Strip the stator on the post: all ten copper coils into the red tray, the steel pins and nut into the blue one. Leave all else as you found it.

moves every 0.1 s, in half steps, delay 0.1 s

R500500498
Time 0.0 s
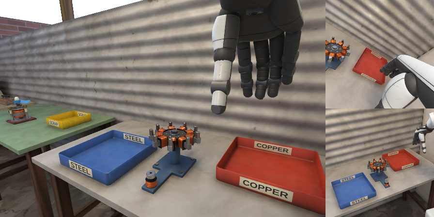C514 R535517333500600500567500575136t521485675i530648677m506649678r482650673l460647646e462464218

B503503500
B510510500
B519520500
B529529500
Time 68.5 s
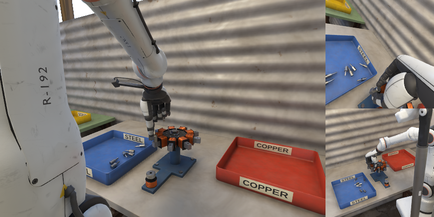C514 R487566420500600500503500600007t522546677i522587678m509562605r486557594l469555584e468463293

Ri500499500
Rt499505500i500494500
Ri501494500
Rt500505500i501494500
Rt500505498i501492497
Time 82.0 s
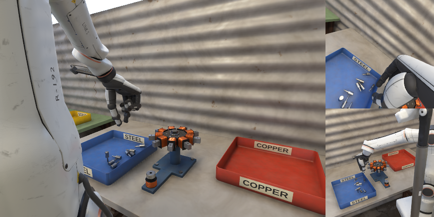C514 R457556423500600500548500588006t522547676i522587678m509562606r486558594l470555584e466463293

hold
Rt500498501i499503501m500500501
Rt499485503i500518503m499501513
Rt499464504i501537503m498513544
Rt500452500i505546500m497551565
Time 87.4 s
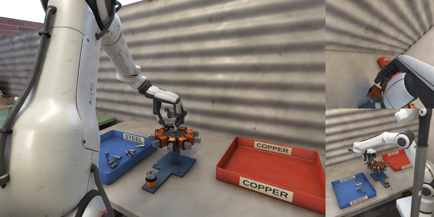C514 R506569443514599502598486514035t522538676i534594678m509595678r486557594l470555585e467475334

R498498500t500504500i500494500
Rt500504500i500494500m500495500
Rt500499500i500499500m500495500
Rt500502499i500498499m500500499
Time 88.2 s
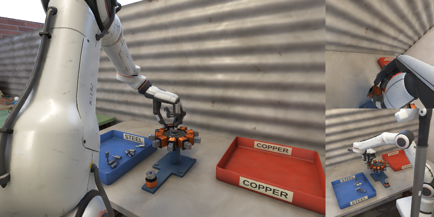C514 R506569444514599502598486514026t521542676i534588678m509589677r486557591l470555582e467475334

R495492534i499493498r500500496l501501496
R495484532r500500496
R497456520t502512497r499501496l500501497
R501432506r499501496l500501497
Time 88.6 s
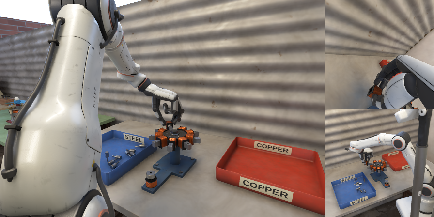C514 R505567451514599502598486514025t521542676i534588678m509589678r486557586l471557577e466479339

R516430490
R534450475r500501496l500501497
R561470457
R582486442
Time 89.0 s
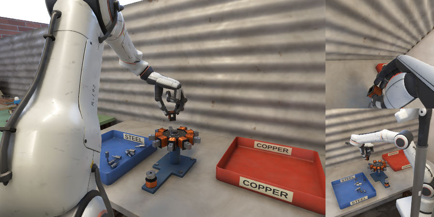C514 R510554448514599502598486514025t521542676i534588678m509589678r486558581l469558574e467476336

R591494435r499502499l500501499
R591496435
R591498435
R591502435r500502499
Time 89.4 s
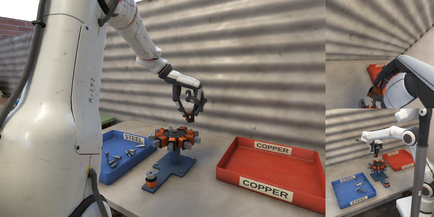C514 R530554435513599503598486515025t521542676i534588678m509589678r485560580l469560572e473471325

R591510435
R589520437
R586536438
R584546442
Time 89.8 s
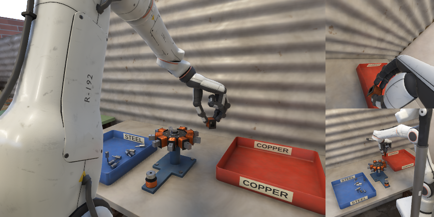C514 R549557422513599502598487515025t521542676i534588678m509589678r486561579l469560572e477468317

R580556443
R575560445
R568572450
R559582458
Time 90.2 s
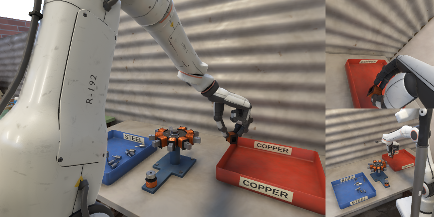C514 R567570411513599502598487514025t521542676i534588678m509589678r486561579l469560572e481468316

R541592472
R523594483
R507576493
R500548498
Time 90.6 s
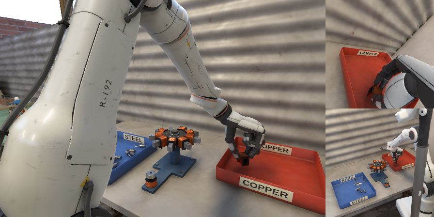C514 R574590406513599502598487514025t521542676i534588678m509589678r486561579l469560572e488471321

R498522500
hold
hold
Rt502509498i499495499
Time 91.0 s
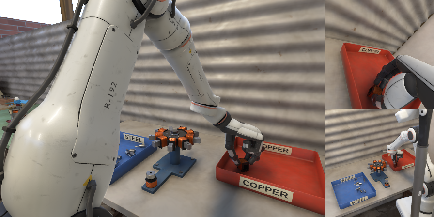C514 R574594406514599502598486514025t521542676i534588678m509589678r486561579l469560572e490473324

Rt501503500i500498500m500499500
Rt500499500i500501500m500501500
Rt500499500m500501500
Rt500498500i500502500m500502500
R498500498t500498500i500502500m500503500
